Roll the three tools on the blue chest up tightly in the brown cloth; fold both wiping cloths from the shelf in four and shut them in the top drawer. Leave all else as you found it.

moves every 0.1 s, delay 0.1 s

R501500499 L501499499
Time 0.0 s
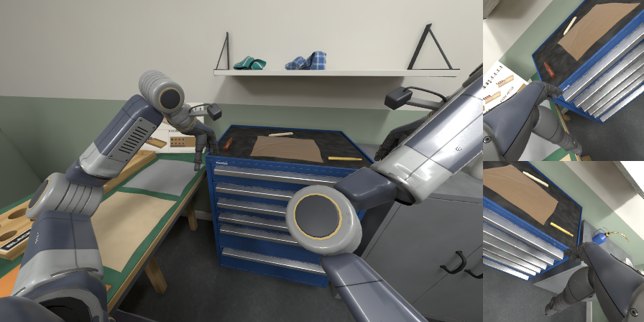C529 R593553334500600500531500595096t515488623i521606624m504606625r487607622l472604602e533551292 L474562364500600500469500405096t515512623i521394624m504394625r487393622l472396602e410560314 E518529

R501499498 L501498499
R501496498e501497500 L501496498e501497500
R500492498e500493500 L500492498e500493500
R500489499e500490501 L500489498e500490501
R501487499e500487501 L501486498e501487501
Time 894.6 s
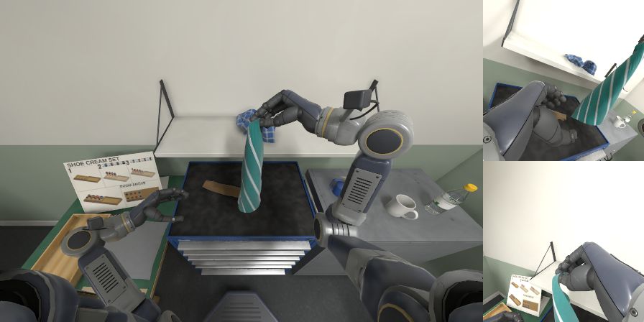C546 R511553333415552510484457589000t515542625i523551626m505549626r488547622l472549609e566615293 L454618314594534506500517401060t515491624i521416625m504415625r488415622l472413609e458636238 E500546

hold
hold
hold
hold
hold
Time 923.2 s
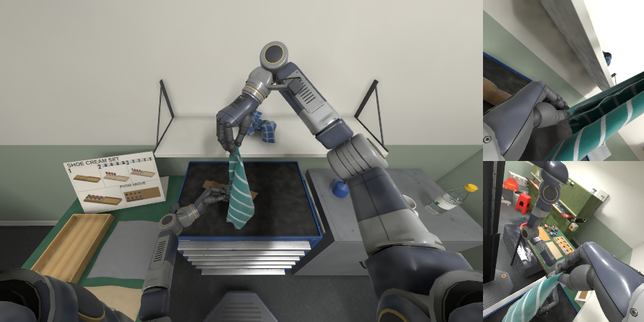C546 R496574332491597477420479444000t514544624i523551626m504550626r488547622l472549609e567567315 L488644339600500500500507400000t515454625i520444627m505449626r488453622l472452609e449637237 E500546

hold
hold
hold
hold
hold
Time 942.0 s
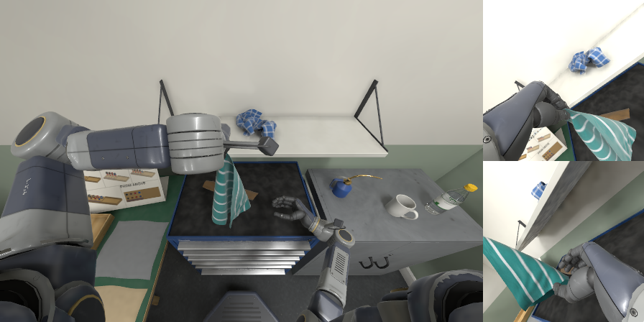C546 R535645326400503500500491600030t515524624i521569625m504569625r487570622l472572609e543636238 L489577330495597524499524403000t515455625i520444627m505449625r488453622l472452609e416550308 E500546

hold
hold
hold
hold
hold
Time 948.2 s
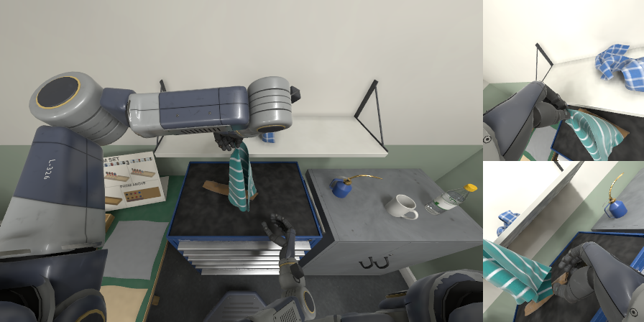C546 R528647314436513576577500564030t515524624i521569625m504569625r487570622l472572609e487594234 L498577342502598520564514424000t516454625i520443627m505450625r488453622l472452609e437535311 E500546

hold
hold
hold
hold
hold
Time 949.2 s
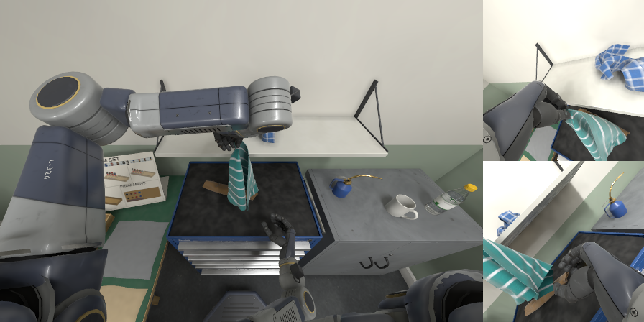C546 R528647314436513576577500564030t515524624i521569625m504569625r487570622l472572609e487594234 L498577342502598520564514424000t516454625i520443627m505450625r488453622l472452609e437535311 E500546

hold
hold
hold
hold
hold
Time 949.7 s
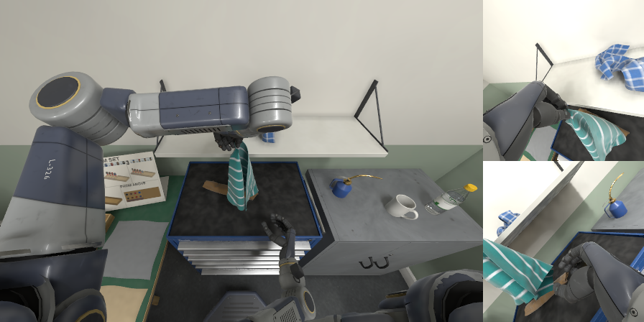C546 R528647314436513576577500564030t515524624i521569625m504569625r487570622l472572609e487594234 L498577342502598520564514424000t516454625i520443627m505450625r488453622l472452609e437535311 E500546

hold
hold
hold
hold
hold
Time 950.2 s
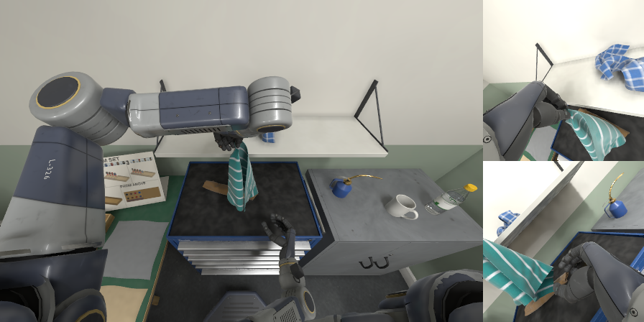C546 R528647314436513576577500564030t515524624i521569625m504569625r487570622l472572609e487594234 L498577342502598520564514424000t516454625i520443627m505450625r488453622l472452609e437535311 E500546

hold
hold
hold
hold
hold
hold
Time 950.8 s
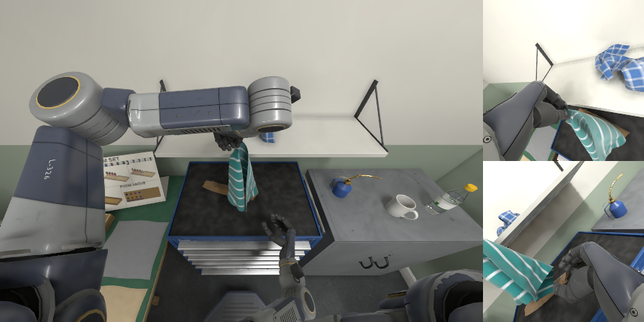C546 R528647314436513576577500564030t515524624i521569625m504569625r487570622l472572609e487594234 L498577342502598520564514424000t516454625i520443627m505450625r488453622l472452609e437535311 E500546

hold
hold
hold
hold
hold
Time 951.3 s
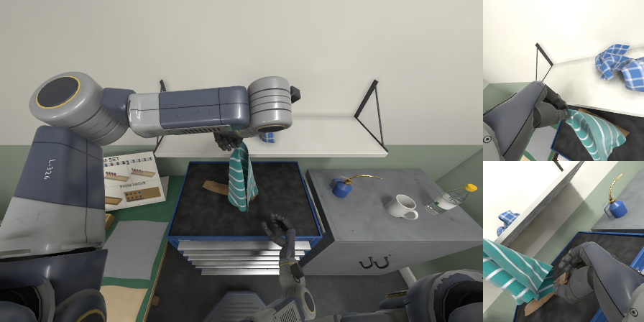C546 R528647314436513576577500564030t515524624i521569625m504569625r487570622l472572609e487594234 L498577342502598520564514424000t516454625i520443627m505450625r488453622l472452609e437535311 E500546

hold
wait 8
R498499500501500499500t500504500i500496500m500496500r500496500l500496500
R494498502502500498500t500509498i500496499m500497499
R488497505503501496500t500503500i500497500m500497500
R482496507504502494500t501509498i500495499m500497499e497491496
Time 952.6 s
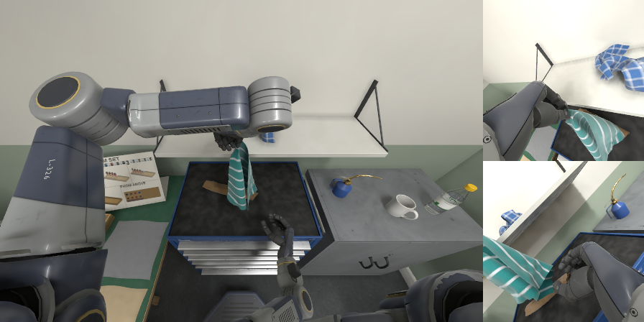C546 R525647316437514577577495564021t515530623i521566625m504566625r487566622l472568609e486593235 L498577342502598520564514424000t516454625i520443627m505450625r488453622l472452609e437535311 E500546

R480495508505502494500t502518494i500490497m500495498e499494489
R481495507505501494500t500502500i500499500m500499500e500497487
R486497505504501495500t499492502i500504501m500502501e501499490
R492498502502501497500e501499493
R497499500e501500497
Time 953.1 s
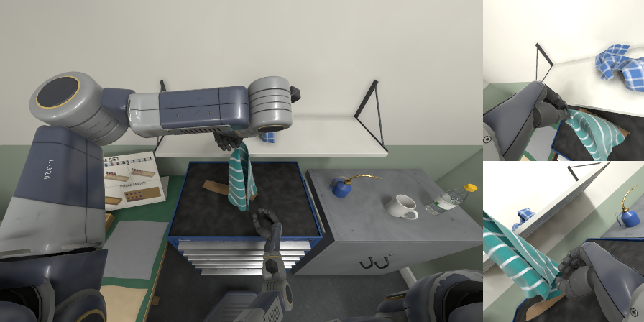C546 R516645320441514579578483561019t515531624i521564625m504565625r487566622l472568609e486591229 L498577342502598520564514424000t516454625i520443627m505450625r488453622l472452609e437535311 E500546

hold
R500499499501500500500
hold
R501500499
hold
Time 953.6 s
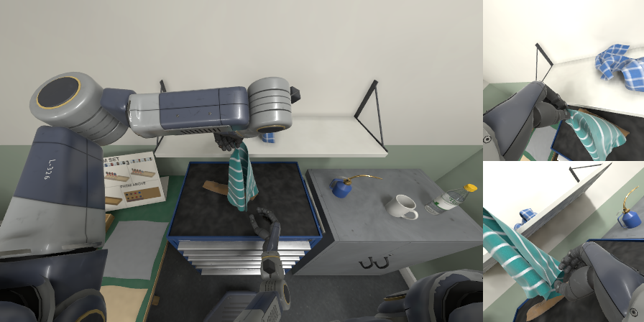C546 R516645320441514579577483561022t515529624i521565625m504566625r487566622l472568609e486591229 L498578342502598520564514424000t516454625i520443627m505450625r488453622l472452609e437535311 E500546

hold
hold
hold
hold
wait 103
R498500499e501501496
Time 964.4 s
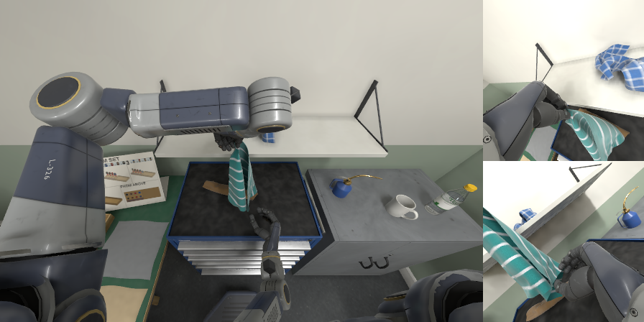C546 R516645320441514579578483561022t515529624i521565625m504566625r487566622l472568609e486591229 L498578342502598520564514424000t516454625i520443627m505450625r488453622l472452609e437535311 E500546

R495500500e501500493
R493500500e501500493
R493501500e502501493
R494501501e502501494
R494500503e502501495
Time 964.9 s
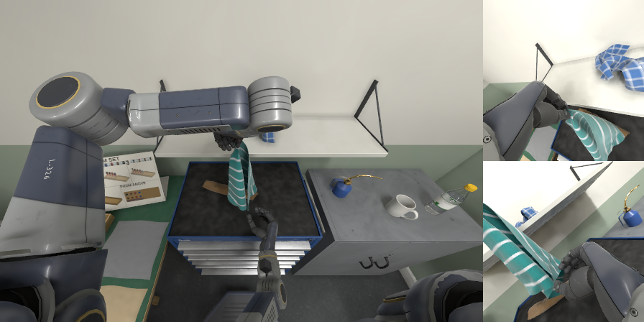C546 R513645321441514579577483561022t515529624i521565625m504566625r487566622l472568609e487591225 L498577342502598520564514424000t516454625i520443627m505450625r488453622l472452609e437535311 E500546

R495500504e502502495
R496500504e502503495
R498500505e503505496
R499500505e503505496
R499500505e504506497
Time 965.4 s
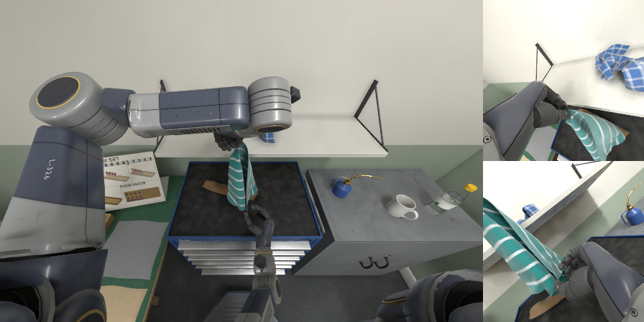C546 R510646324441513579578483561022t515529624i521565625m504566625r487566622l472568609e489593222 L498578342502598520564514424000t516454625i520443627m505450625r488453622l472452609e437535311 E500546

R500500506e504506497
R500500506e504506497
R501500506e504506498
R501499506e502505500
R500500505
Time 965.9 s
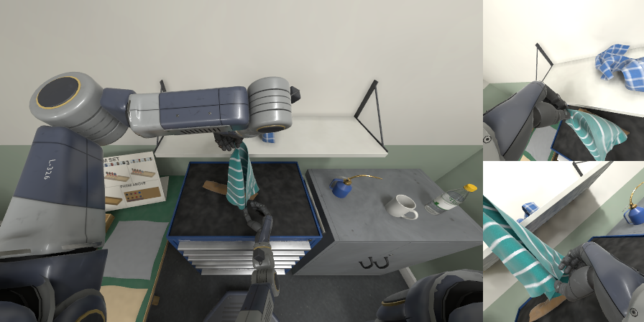C546 R510646328441514579577482561022t515529624i521565625m504566625r487566622l472568609e491597221 L498578342502598520564514424000t516454625i520443627m505450625r488453622l472452609e437535311 E500546

R500500503
hold
hold
hold
hold
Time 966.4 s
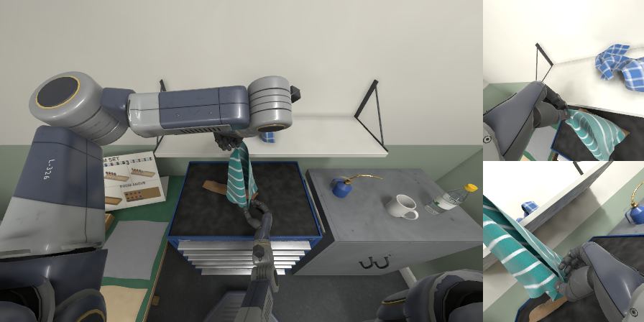C546 R510646329441514579577483561022t515529624i521565625m504566625r487566622l472568609e491597222 L498577342502598520564514424000t516454625i520443627m505450625r488453622l472452609e437535311 E500546

hold
hold
hold
hold
hold
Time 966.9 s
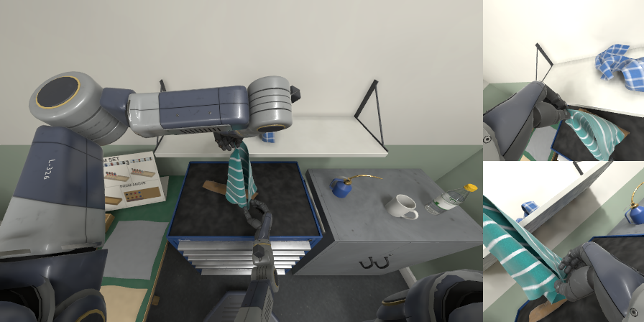C546 R510646329441514579578483561022t515529624i521565625m504566625r487566622l472568609e491597222 L498577342502598520564514424000t516454625i520443627m505450625r488453622l472452609e437535311 E500546

hold
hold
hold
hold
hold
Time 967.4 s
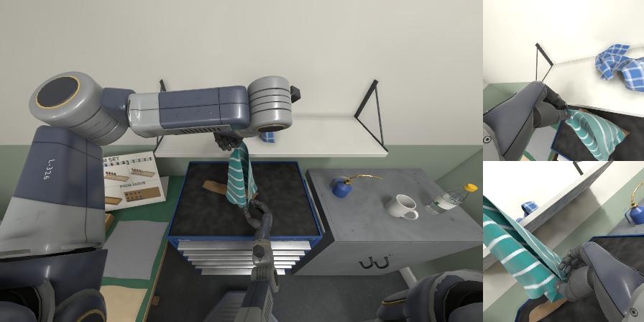C546 R510646329441514579578483561022t515529624i521565625m504566625r487566622l472568609e491597222 L498577342502598520564514424000t516454625i520443627m505450625r488453622l472452609e437535311 E500546

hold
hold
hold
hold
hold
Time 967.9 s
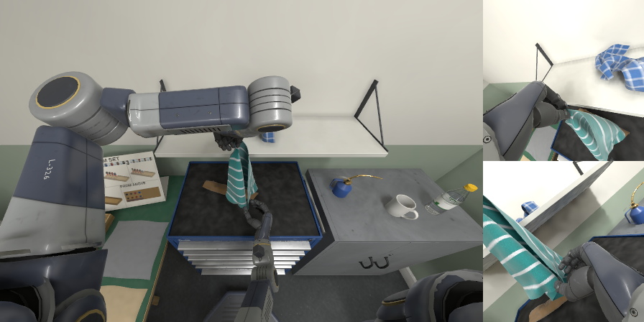C546 R510646329441514579578483561022t515529624i521565625m504566625r487566622l472568609e491597222 L498577342502598520564514424000t516454625i520443627m505450625r488453622l472452609e437535311 E500546

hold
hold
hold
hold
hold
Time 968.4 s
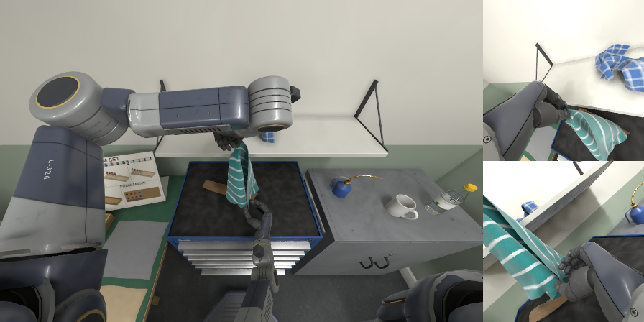C546 R510646329441514579578483561022t515529624i521565625m504566625r487566622l472568609e491597222 L498577342502598520564514424000t516454625i520443627m505450625r488453622l472452609e437535311 E500546

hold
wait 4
R502499498
R503499498
R504500498
R504500499
